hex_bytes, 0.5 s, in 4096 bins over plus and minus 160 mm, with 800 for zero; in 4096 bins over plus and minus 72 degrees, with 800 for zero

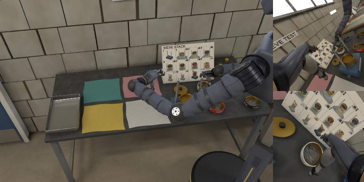R 490 1252 1392, 0 100 0, -27 0 96, 96, tips 15 -23 117, 21 117 117, 4 117 119, -13 118 115, -28 115 94. L 102 993 1119, 38 82 43, -54 57 -61, 96, tips 15 12 123, 21 -106 124, 4 -106 125, -13 -107 122, -28 -104 102. Base. Camera 1324, -2 69 72, 100 3 0

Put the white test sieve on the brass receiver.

7FC8039D0800800800000800800800800800800800800800800800800800800800800800800800800800000800800800800800800800800800800800800800800800800800800
